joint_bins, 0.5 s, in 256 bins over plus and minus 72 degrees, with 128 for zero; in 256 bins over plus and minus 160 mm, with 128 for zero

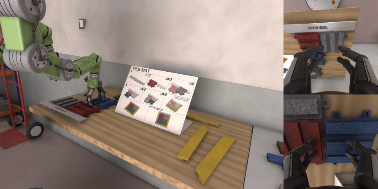R joints -20 2 53 41 41 -119 60, 521 -32 817, 1 0 -100, 100 1 1, 79, tips 19 -49 147, 18 47 146, -18 49 147, -18 -49 146. L joints -15 -55 84 94 59 -146 -20, 366 118 967, 19 -5 -98, 7 100 -4, 35, tips 18 26 147, 18 -25 146, -18 -26 146, -18 26 146. Torso joints 714. Base. Camera -217 -864 1227, 80 52 -31, 56 -82 6

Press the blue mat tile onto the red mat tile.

128 129 126 127 127 130 127 168 128 128 128 128 129 128 128 128 128 128 128 129 128 128 128 128 128 128 128 71 128 128 128 128 128 128 128 128 128 128 128 128 127 128 128 128
